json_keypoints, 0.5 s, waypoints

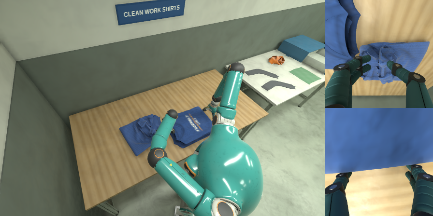R 36 -552 36, 1 0 -100, 62 -78 0, 125, tips 0 -72 146, 12 70 147, -12 70 146. L 377 -229 141, 25 -8 -97, 61 79 9, 35, tips 0 27 146, 12 -26 147, -12 -26 147. Base. Camera 254 358 1099, 14 -63 -76, -96 -27 4
{"right": {"points": [35.4, -552.3, 155.7, -8.6, -495.5, 35.3, 81.2, -609.0, 36.0], "thumb": [0.0, -71.8, 145.6], "index": [11.5, 70.0, 147.2], "middle": [-11.5, 70.0, 146.5]}, "left": {"points": [347.5, -219.0, 256.5, 393.9, -207.1, 143.1, 360.4, -250.9, 138.3], "thumb": [0.0, 26.7, 145.5], "index": [11.5, -25.8, 146.8], "middle": [-11.5, -25.8, 146.7]}, "base": [0.0, 0.0, 0.000]}

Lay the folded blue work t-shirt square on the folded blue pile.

{"right": {"points": [45.0, -542.3, 155.6, 1.0, -485.8, 35.3, 90.8, -598.6, 35.8], "thumb": [0.0, -72.0, 145.2], "index": [11.5, 68.9, 147.2], "middle": [-11.5, 70.3, 146.4]}, "left": {"points": [347.8, -218.8, 256.4, 394.2, -206.9, 143.0, 360.6, -250.8, 138.2], "thumb": [0.0, 26.8, 145.7], "index": [11.5, -26.5, 146.2]}, "base": [0.1, 0.1, 0.000]}
